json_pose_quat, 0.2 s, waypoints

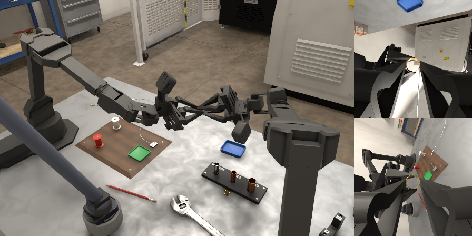R 363 -40 196, -42 85 -31, 46 -10 -88, 23. L 353 -27 198, 89 -37 -26, 38 92 2, 23. Camera -173 -497 679, 55 59 -58, 71 -71 -5
{"right": {"position": [0.363, -0.040, 0.196], "rotation": [0.587, -0.741, -0.327, 0.023], "gripper": 0.023}, "left": {"position": [0.353, -0.027, 0.198], "rotation": [0.599, 0.160, 0.776, -0.113], "gripper": 0.023}}

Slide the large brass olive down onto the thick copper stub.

{"right": {"rotation": [0.585, -0.743, -0.325, 0.027], "gripper": 0.019}, "left": {"rotation": [0.598, 0.156, 0.778, -0.111], "gripper": 0.040}}
